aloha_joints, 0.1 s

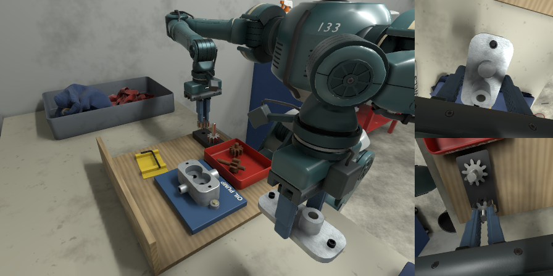R joints 96 58 -102 139 -93 83 -10, 296 -193 97, -1 0 -100, 100 1 -1, 11. L joints 93 61 -86 110 -87 96 -40, 429 278 164, 0 1 -100, -100 -1 0, 58. Torso joints 356. Base. Camera 667 398 432, -47 -72 -51, -84 54 1
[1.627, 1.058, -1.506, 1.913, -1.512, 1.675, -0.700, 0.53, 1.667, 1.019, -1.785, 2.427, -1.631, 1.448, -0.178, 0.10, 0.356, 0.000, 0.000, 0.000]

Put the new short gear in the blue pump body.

[1.627, 1.058, -1.506, 1.913, -1.512, 1.674, -0.700, 0.44, 1.739, 0.951, -1.716, 2.376, -1.502, 1.499, -0.170, 0.00, 0.356, 0.000, 0.000, 0.000]
